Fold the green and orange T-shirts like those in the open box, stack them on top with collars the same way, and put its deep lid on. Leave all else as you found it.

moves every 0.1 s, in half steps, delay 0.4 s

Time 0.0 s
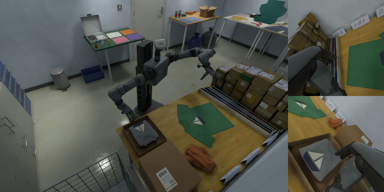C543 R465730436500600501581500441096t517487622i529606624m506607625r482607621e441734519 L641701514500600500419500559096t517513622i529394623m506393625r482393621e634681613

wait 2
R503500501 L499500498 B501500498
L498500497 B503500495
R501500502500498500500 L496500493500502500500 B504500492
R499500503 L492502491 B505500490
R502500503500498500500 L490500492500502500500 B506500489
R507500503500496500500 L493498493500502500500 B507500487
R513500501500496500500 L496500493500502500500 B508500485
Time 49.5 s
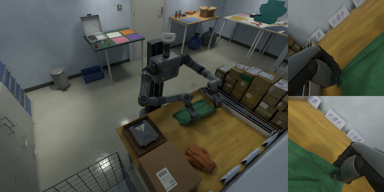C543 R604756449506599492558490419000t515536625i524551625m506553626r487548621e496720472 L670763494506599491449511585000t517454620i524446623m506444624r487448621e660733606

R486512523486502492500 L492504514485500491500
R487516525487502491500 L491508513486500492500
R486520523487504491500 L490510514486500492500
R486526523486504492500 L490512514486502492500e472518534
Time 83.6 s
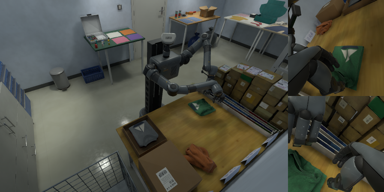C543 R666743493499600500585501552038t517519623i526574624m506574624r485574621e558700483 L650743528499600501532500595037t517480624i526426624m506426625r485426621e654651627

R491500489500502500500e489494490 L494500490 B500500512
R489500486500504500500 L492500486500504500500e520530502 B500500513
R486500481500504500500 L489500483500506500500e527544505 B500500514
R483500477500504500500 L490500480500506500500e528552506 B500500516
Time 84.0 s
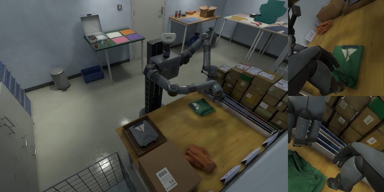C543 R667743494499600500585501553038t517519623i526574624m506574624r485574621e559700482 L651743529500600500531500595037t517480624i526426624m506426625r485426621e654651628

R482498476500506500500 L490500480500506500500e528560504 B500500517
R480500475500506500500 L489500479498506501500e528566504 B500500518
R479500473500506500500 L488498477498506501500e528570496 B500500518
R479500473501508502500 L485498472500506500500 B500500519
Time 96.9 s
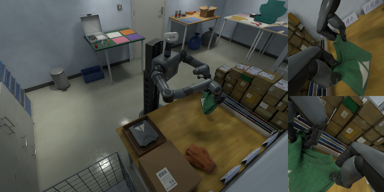C543 R654724473500600500594500533001t516531623i524549624m506548625r487548621e544694458 L645724503500600500430500571003t517459623i525437623m506444626r487446621e661719595

R473470458500512500500 L486472462500510500500
R472474456501512502500 L484472463500510500500
R470476455501510502500 L483474461500512500500
R469474454500510500500 L482476460500512500500
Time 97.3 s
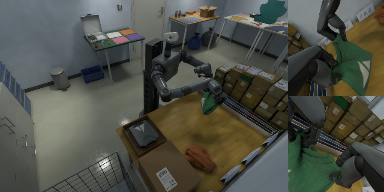C543 R650717464500600500597500525001t516531623i524549624m506548625r487548621e540690456 L643717495500600500437500577002t517459623i525437623m506444626r487446621e661714588

R466476453500512500500e468484499 L479478459500512500500
R464478454500512500500e468480499 L478480457500512500500
R463480452498512501500 L477482455500512500500
R465486456498510501500 L479486459497510499500
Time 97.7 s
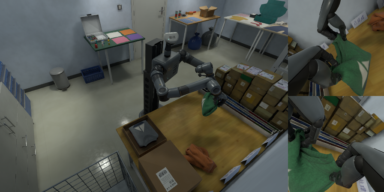C543 R644711454500600500599500516001t516531623i524549624m506548625r487548621e535688455 L640711486500600500444500583002t517459623i525437623m506444626r487446621e659709580

R471490461500508500500 L480490465497508499500
R478492472500506500500 L486492474500506500500
R483494480500506500500 L491496482500506500500
R492496491
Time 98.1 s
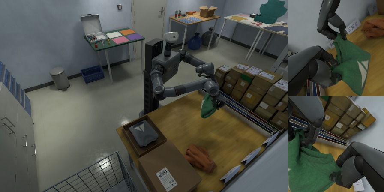C543 R636707444500600500600500507001t516531623i524549624m506548625r487548621e528684455 L635707477500600500451500587002t518459623i525436623m506444626r487446621e656703572

L500500500
hold
hold
hold
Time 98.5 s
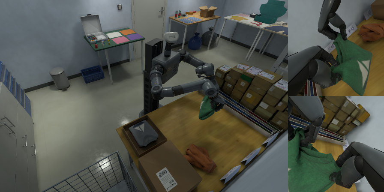C543 R631705438500600500600500502001t516531623i524549624m506548625r487548621e524683455 L632705471500600500456500590002t518459623i525436623m506444626r487446621e653701567

hold
hold
hold
hold
hold
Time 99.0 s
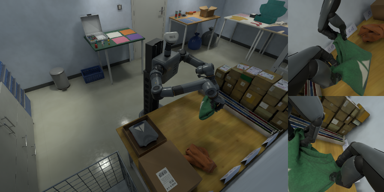C543 R631705438500600500600500502001t516531623i524549624m506548625r487548621e524683455 L632705471500600500456500590002t518459623i525436623m506444626r487446621e653701567

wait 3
B500500498
B500500491
B500500481
R496500498 L497500499 B500500470
B500500460
B500500451
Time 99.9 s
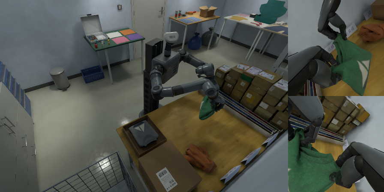C543 R631705438500600500600500502001t516531623i524549624m506548625r487548621e524683455 L632705471500600500456500590002t518459623i525436623m506444626r487446621e653701567

R496498498 B500500444
L498498501 B500500438
B500500432
L497500502 B500500427
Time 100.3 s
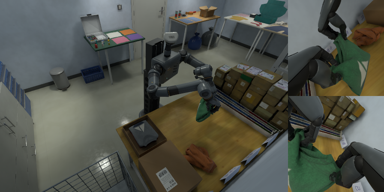C543 R619705431500600500600500494001t516531623i524549624m506548625r487548621e513683457 L623705464500600500463500593002t518459623i525436623m506444626r487446621e652701558

B500500423
L498500501 B500500420
B500500420
R498498501 B500500419
